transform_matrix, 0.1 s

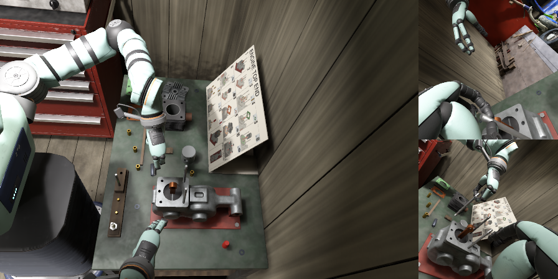R 475 -184 1081, 7 19 -98, 37 91 21, 81, tips 13 -10 103, 18 89 104, 3 90 105. L 470 41 1052, 1 -4 -100, -37 93 -4, 0, tips 15 -30 90, 17 -45 92, 5 -37 53. Base. Camera 512 -331 1797, 12 51 -85, 99 -2 13
right matrix: -0.928 0.366 0.074 0.475 0.373 0.907 0.195 -0.184 0.004 0.208 -0.978 1.081; gripper: 0.081; thumb: 0.013 -0.010 0.103; index: 0.018 0.089 0.104; middle: 0.003 0.090 0.105
left matrix: -0.928 -0.371 0.007 0.470 -0.371 0.928 -0.039 0.041 0.008 -0.039 -0.999 1.052; gripper: 0.000; thumb: 0.015 -0.030 0.090; index: 0.017 -0.045 0.092; middle: 0.005 -0.037 0.053
base: 0.000 0.000 0.000

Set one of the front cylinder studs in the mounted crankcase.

right matrix: -0.928 0.365 0.074 0.475 0.373 0.907 0.196 -0.185 0.004 0.210 -0.978 1.082
left matrix: -0.905 -0.425 0.018 0.487 -0.425 0.904 -0.038 0.034 0.000 -0.042 -0.999 1.039; thumb: 0.017 -0.039 0.085; index: 0.017 -0.036 0.086; middle: 0.005 -0.037 0.054
